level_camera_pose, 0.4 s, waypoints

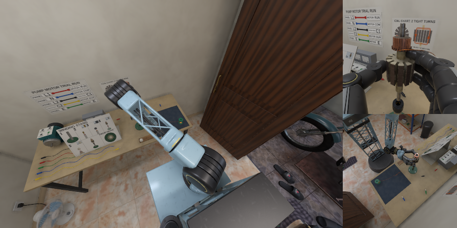R -342 819 692, -75 0 66, 66 0 75, 53, tips 0 -38 175, 30 18 178, 0 39 178, -30 38 178. Base. Camera 1086, 0 78 62, 100 0 0
R415705423425500566566500575053t500500500i500500500m500500500r500500500 B500500500

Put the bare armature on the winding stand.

R414707423425500566566501575038t500530490i500482493m500482496r500482496
